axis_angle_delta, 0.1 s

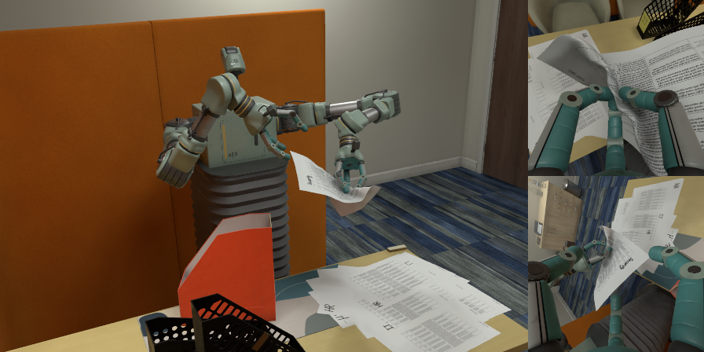R 549 -20 518, 25 70 -67, -19 -65 -74, 95, tips 0 -56 147, 48 28 147, -48 28 147. L 540 180 331, 62 -36 -69, 2 -88 48, 1, tips 0 13 143, 9 -5 143, 2 -1 144. Camera 1795 -608 928, -87 35 -34, 39 92 -4

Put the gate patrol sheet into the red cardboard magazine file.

right position: -3.5 -1.0 -3.4; rotation: 0.80 0.12 -0.59 10.2; thumb: 0.0 0.0 0.0; index: 0.0 0.0 0.0; middle: -0.1 0.0 0.0
left position: 0.0 0.0 0.0; gripper: 3.4; thumb: 0.0 -2.6 -1.8; index: -3.1 1.7 -2.8; middle: 3.2 2.0 -3.7
